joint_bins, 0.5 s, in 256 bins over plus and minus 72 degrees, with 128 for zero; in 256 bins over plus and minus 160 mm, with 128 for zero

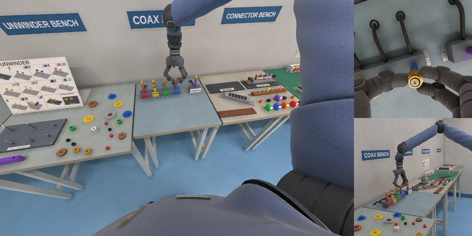R joints 125 20 -135 94 -56 30 -89, 836 -135 102, 0 0 -100, -34 -94 0, 14, tips 0 -18 157, 15 20 160, -15 17 160. Torso joints 550. Base. Camera 133 -18 561, 63 -12 -77, -18 -98 0

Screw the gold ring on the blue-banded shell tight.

120 133 143 125 113 122 219 0 128 129 128 128 127 127 128 127 128 128 128 128 128
